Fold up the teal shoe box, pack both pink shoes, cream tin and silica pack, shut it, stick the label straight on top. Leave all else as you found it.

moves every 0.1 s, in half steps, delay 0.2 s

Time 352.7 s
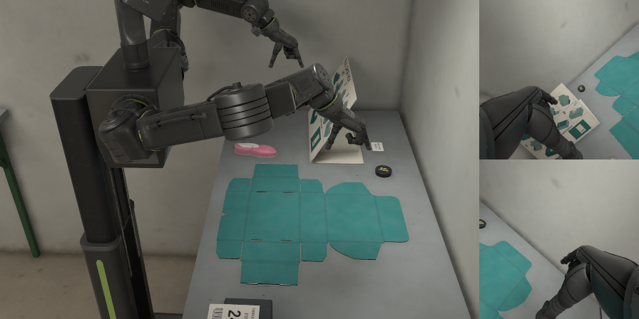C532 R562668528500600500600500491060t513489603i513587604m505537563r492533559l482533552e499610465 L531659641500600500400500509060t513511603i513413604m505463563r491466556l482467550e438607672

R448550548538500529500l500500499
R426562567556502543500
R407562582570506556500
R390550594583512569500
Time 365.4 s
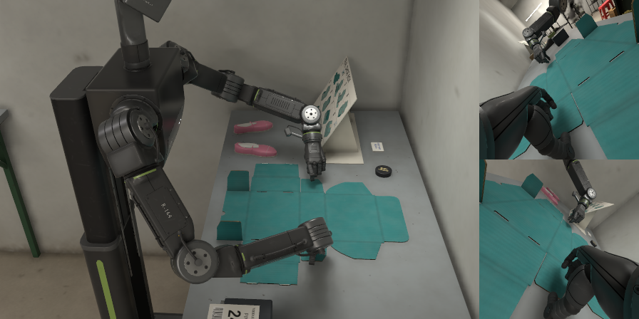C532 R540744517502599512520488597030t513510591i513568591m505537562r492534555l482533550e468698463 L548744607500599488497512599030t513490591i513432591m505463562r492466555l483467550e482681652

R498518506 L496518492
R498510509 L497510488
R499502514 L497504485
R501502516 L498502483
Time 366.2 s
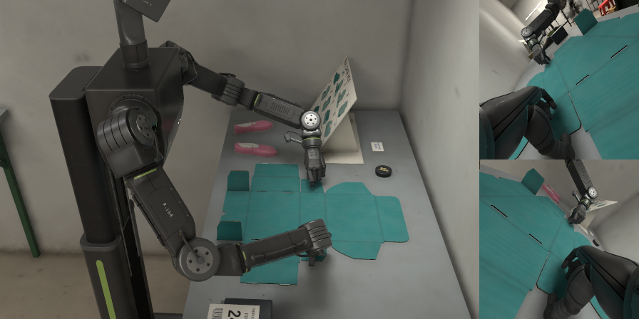C532 R540748520502599512520488597031t513509591i513568591m505537562r492534555l482533550e469699466 L548748604501599488496512599031t513491591i513432591m505463562r492466555l483467550e482683650

R511488489 L511488479t500497499
R520486477t500504499 L520488467t500496498
R528488466 L527490458t500495498
R537492455t500504498 L534490446
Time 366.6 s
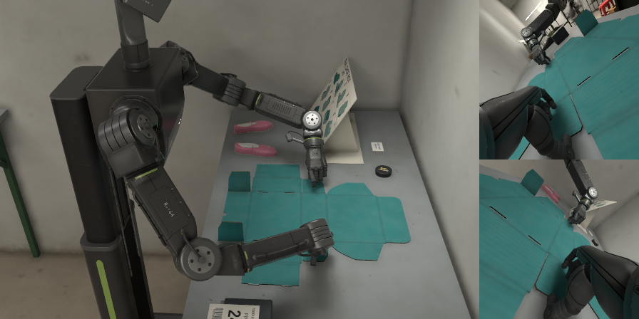C532 R542747519502599512520488597031t513508591i513568591m505537562r492534555l482533550e469699466 L549746602500599488496512599032t513492592i513432591m505463562r492466555l483467550e483683650

R546492447t500505498 L543492437
R549492442 L548492431t499495498
R551492443t500505498 L551492431
R545492451e545466504 L546490434
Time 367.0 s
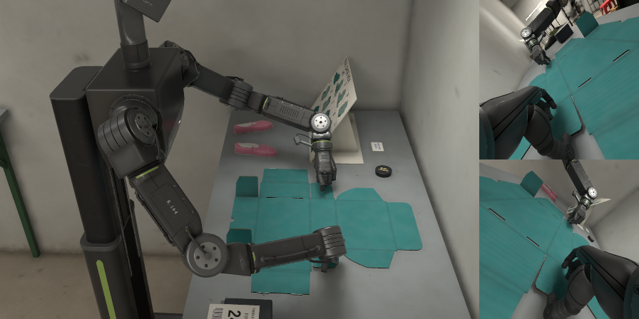C532 R549745510502599512520488597030t513509591i513568591m505537562r492534555l482533550e474696465 L556745594500599488497512599031t513491591i513432591m505463562r492466555l483467550e489683643

R539492459e543462500 L537490442t500495497
R529492469t499505497 L528490453
R521490479 L519490462
R512484491 L511486473
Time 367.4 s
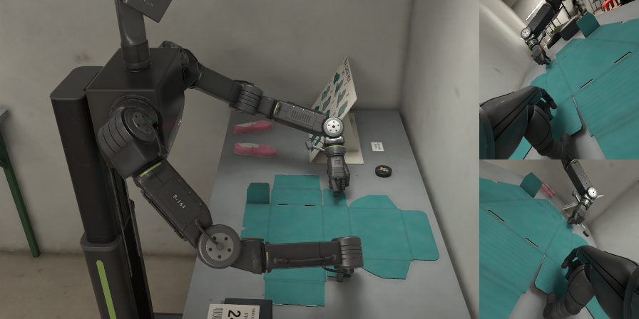C532 R557744501502599512520488597030t514510591i513568591m505537562r492534555l482533550e481690465 L564744584500599488497512599030t513491591i513432591m505463562r492466555l483467550e497683633

R505476506 L504478478
R501464518e504490491 L498464476
R501454531e504486485 L496452466t499495497
R503450542506500499500e504488491 L494450455496500499500e506488505
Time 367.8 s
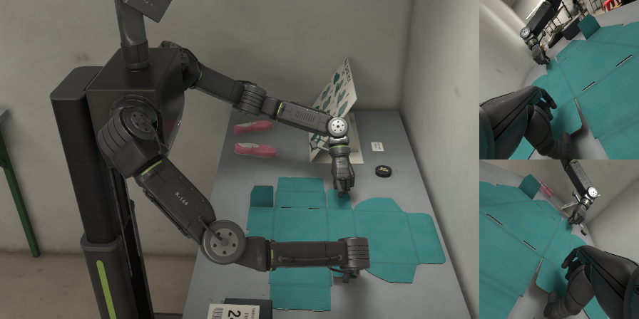C532 R559741498502599512520488597029t513511591i513568591m505537562r492534555l482533550e484687465 L566741581500599488496512599030t513490591i513432591m505463562r492466555l483467550e500682629

R503454552510500497500t499503498 L494454445490500500500
R502466560517500498500 L495468438484500501500
R504482564521500496500t500500499 L496482434479500501500
R504506566526500495500 L494506432473500499500t499501499
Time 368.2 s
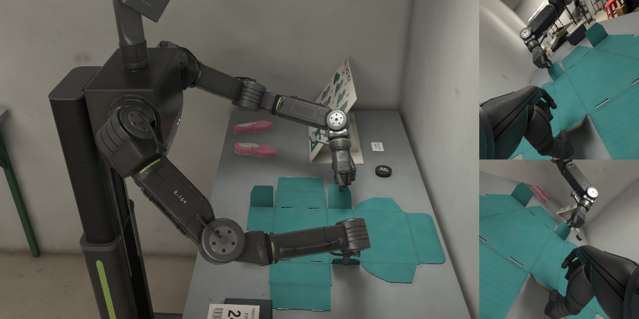C532 R559732505504599514520485597026t513514589i513568591m505537562r492534555l482533550e484685462 L565732574501599486496514599025t513486589i513432591m505463562r492466555l483467550e500680631

R506528568531500496500t500497500 L494528432468500498500t499504500
R504548564531500496500t500495501 L495548438470500500500t499506501
R506562555527500498500t501490502 L498558443473500499500t500508502
R505546546520500497500t501494501 L498544453480500500500t500506501
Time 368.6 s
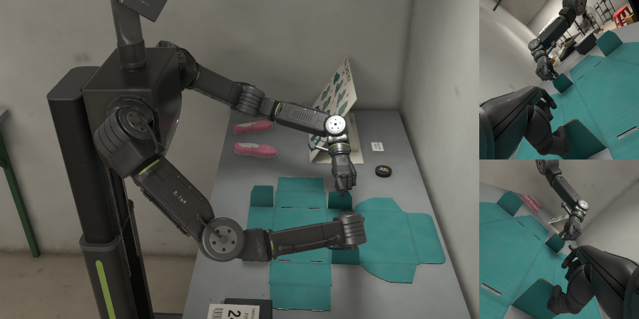C532 R560731517506596529520470594023t512517589i513568591m505537562r492534555l482533550e485687467 L564732562502596471496529596024t512484589i513432591m505463562r492466555l483467550e500683627

R496538535511500496500t501495500 L490536464488500499500
R492532527 L488532476t501504500
R494526518 L492526484498500499500
R498518509 L497518490
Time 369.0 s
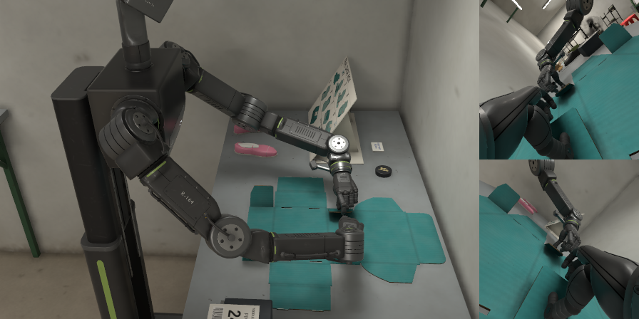C532 R562740525508591540519460590030t513510591i513568591m505537562r492534555l482533550e486691476 L564740553501592460496540592030t512490591i513432591m505463562r492466555l483467550e499688618

R500502503t500499499 L500502497t501501499
R500464487490500503500t500500499 L502464514510500500500t501500499
R496426472481500505500 L501426528520500500500e509470560
R495400461474500505500t500500499 L501398538526500499500t500499499
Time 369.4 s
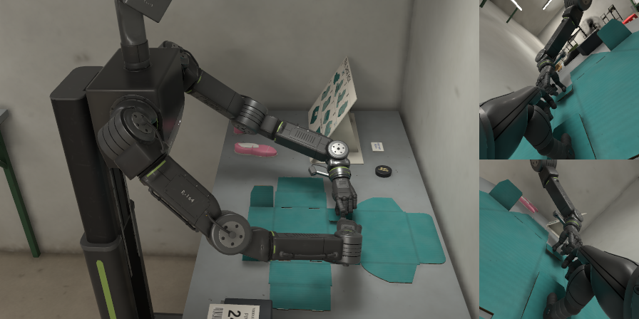C532 R562743527508591540519460590031t513509591i513568591m505537562r492534555l482533550e486691479 L564743552501592460496540591031t513491591i513432591m505463562r492466555l483467550e499689614

R490396454475498506500t500501499e504460432 L493398548524500501500
R479424441481488511500t500501500e512450439 L476434570519504502500t500499500
R466458426487478517500e517444445 L458476594514506501500
R456484413490472520500e515442448 L444508609512508501500
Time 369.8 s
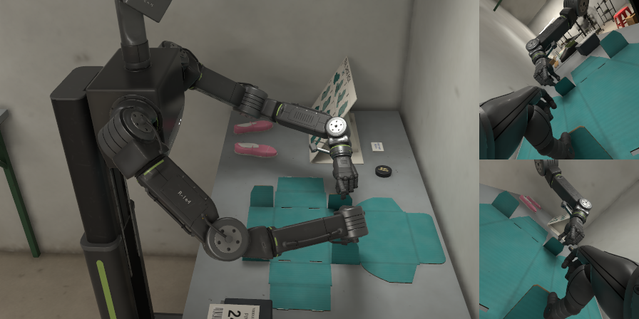C532 R561727519505597526519474595030t513510591i513568591m505537562r492534555l482533550e485688468 L564727560502596474496526596030t513490591i513432591m505463562r492466555l483467550e500683626

R448496407491474518500e505442444 L440522615509508502500
R439512408491484511500e484450432 L438532614506510502500
R432528415490494503500e460464424 L439540612507510500500
R428546420492502494500e437482424 L442550609507508500500
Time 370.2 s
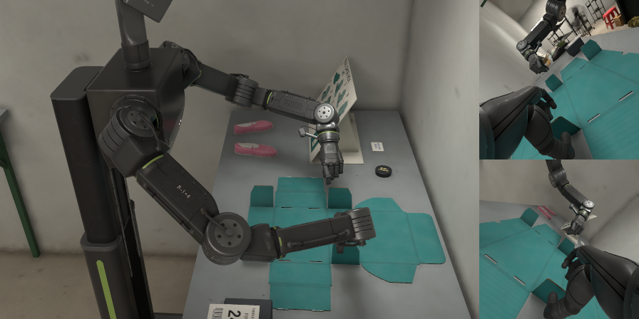C532 R553724504491598518507482598029t513510591i513568591m505537562r492534555l482533550e486678457 L555728579501598481500519598030t513490591i513432591m505463562r492466555l483467550e493680641

R427558424493508490500e426498433 L444556606509508502500
R429562425496508489500e424504444 L444562603509508502500
R433560423497506490500 L448560594507508500500
R434558422499502492500 L464542566
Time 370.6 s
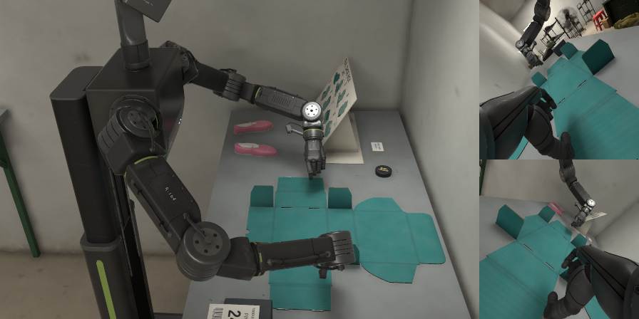C532 R540732490495599513508487599029t513510591i513568591m505537562r492534555l482533550e476674443 L545737598500599485506515599030t513490591i513432591m505463562r492466555l483467550e483679652

R440554424499500494500 L482520534
R459538446
R478518473500498497500
hold
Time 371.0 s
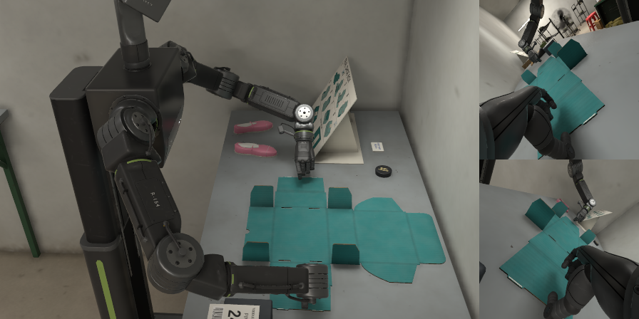C532 R529742476500599513509487599029t513510591i513568591m505537562r492534555l482533550e464674436 L539744609499599487508513599030t513490591i513432591m505463562r492466555l483467550e478679656

R497500500 L500500500
hold
L498500499
R496510505 L497510498
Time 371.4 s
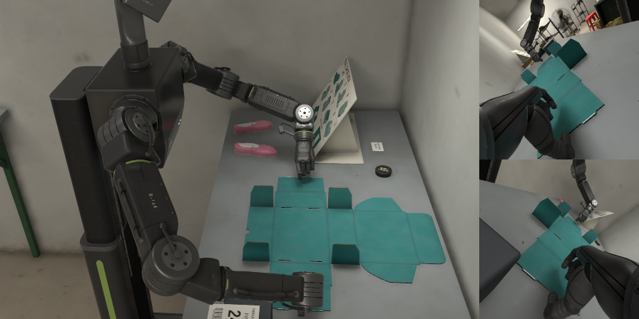C532 R528744475501599513508487599029t513510591i513568591m505537562r492534555l482533550e461675435 L540744609499599487508513599030t513490591i513432591m505463562r492466555l483467550e478679656

R495522506 L497522498502502501500
R496524509500502500500 L498524496
R497518510 L499518494
R499510512 L499510489
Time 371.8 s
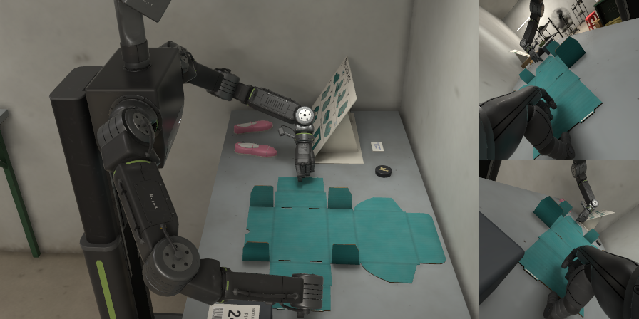C532 R528746475501599513508487599029t513510591i513568591m505537562r492534555l482533550e461676436 L539746609499599488509512599030t513490591i513432591m505463562r492466555l483467550e478680656

R499504514 L497504485
R498502516 L495502484
R499502514 L497502488
R500498510 L499498492
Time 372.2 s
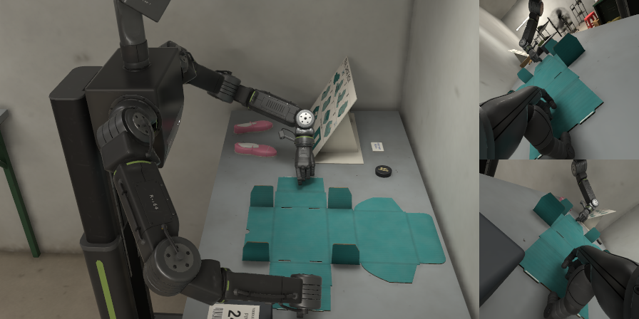C532 R528748477501599512509488599029t513510591i513568591m505537562r492534555l482533550e462677437 L539748607499599488509512599029t513490591i513432591m505463562r492466555l483467550e479681654

R500494507 L498494493498500499500t499499499
R499486504t500502499 L496486495
R499476504t500503499 L496476495t499497499
R497466508t499504499 L496466492t499497499
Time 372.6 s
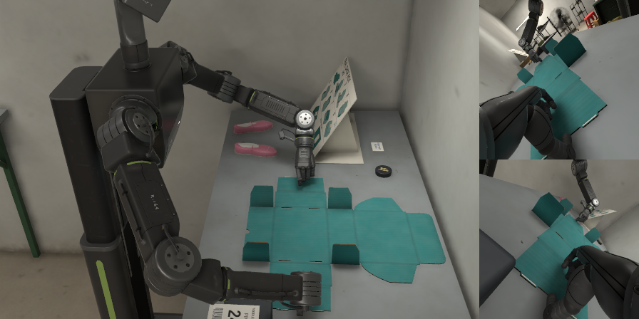C532 R528747478501599512509488599032t513508591i513568591m505537562r492534555l482533550e462677437 L539747606499599488509512599031t514492591i513432591m505463562r492466555l483467550e479681654

R497460513500500500500 L497460488500500500500t499496499
R499454522493500502500t499504498 L496454479507500500500
R501452531486498502500t499505498e514472491 L496452469516500499500
R502454547475498503500t499505497 L494454455524500498500t499495498
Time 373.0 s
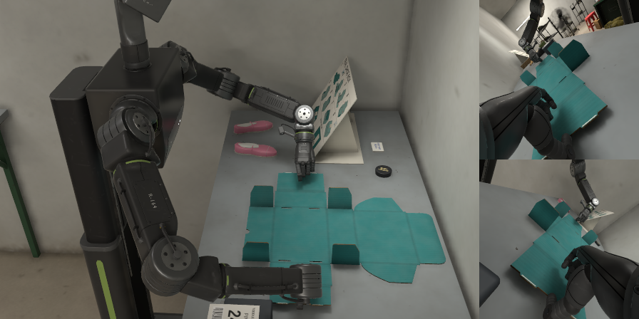C532 R528742479501599512509488599032t513508592i513568591m505537562r492534555l482533550e461675435 L539742605499599489509511599032t513492592i513432591m505463562r492466555l483467550e478679656

R502460560468500503500t499506497 L494460442532500497500t498494497
R504470574465500503500t499506497 L492470428535500497500
R506484575468500503500t499506498 L493484427532500497500e544498468
R504500544483500502500 L497500458516500499500t499495498
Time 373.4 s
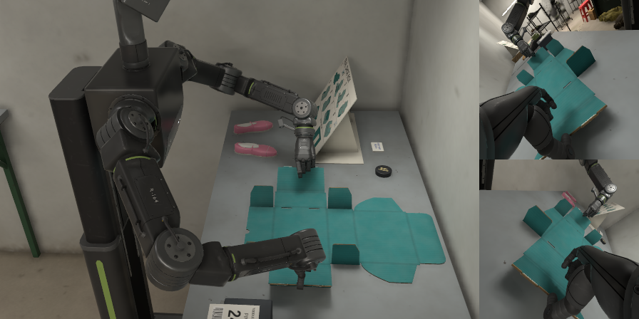C532 R528733486500600495509505599030t513509591i513568591m505537562r492534555l482533550e464670434 L539733599501600506509494599031t513491591i513432591m505463562r492466555l483467550e481675657

R501512498504500501500 L502510501494502501500
R495518454523500500500 L503516545478502503500
R494518430534500498500t500499500 L505518569466500504500t499500499
R494506432535500497500 L504504566466500504500t499501500
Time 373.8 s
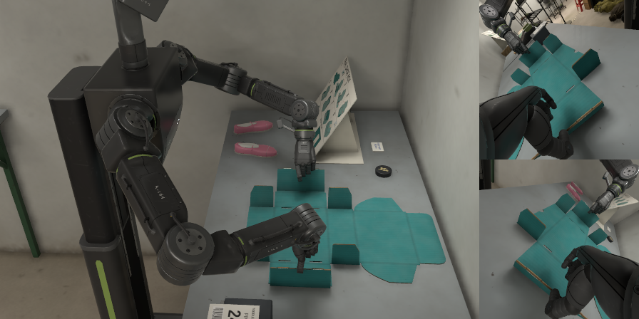C532 R529731491499599486509514599025t513514589i513568591m505537562r492534555l482533550e470669436 L538731594502599514509486599026t513486589i513432591m505463562r492466555l483467550e485674654

R496488446530500498500t500498500 L504486554470500502500t500502500
R494480468517500498500t500497501 L500480533t501504501
hold
hold
